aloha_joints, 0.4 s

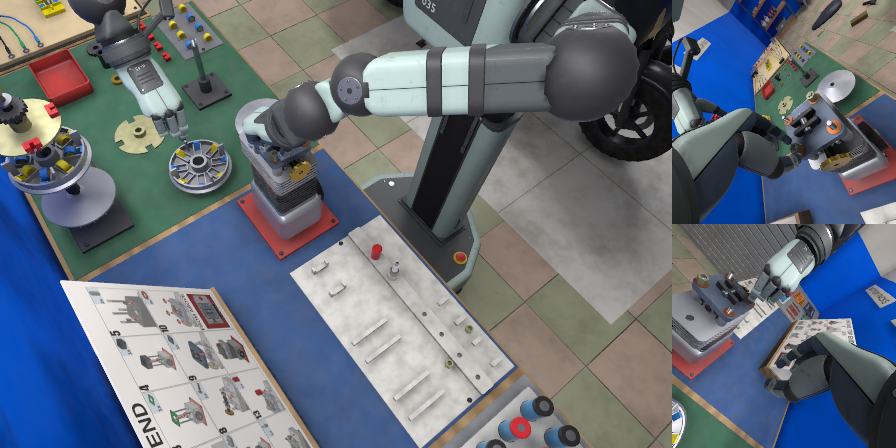R joints 116 11 35 50 -4 -68 -80, 614 -75 295, -1 0 -100, -1 100 0, 11, tips 13 23 104, 13 56 106, 5 37 63, -8 34 56. L joints 125 25 53 96 24 -30 -80, 505 31 267, -1 0 -100, -21 98 1, 8, tips 11 -26 103, 13 -54 105, 5 -38 54, -8 -36 49. Torso joints 825. Base. Camera 723 452 880, -31 -37 -88, -80 59 4
[2.185, 0.444, 0.917, 1.679, 0.416, -0.519, -1.397, 0.10, 0.011, -0.026, 0.103, 0.013, -0.054, 0.105, 0.005, -0.038, 0.054, -0.008, -0.036, 0.049, 2.029, 0.188, 0.604, 0.869, -0.071, -1.185, -1.394, 0.13, 0.013, 0.023, 0.104, 0.013, 0.056, 0.106, 0.005, 0.037, 0.063, -0.008, 0.034, 0.056, 0.825, 0.000, 0.000, 0.000]

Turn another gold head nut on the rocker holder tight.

[2.271, 0.366, 1.004, 1.929, 0.756, 0.057, -0.481, 0.12, 0.012, -0.024, 0.104, 0.012, -0.055, 0.106, 0.005, -0.037, 0.059, -0.008, -0.034, 0.055, 2.026, 0.187, 0.604, 0.864, -0.071, -1.188, -1.395, 0.13, 0.013, 0.023, 0.104, 0.013, 0.056, 0.106, 0.005, 0.037, 0.063, -0.008, 0.033, 0.055, 0.825, 0.000, 0.000, 0.000]
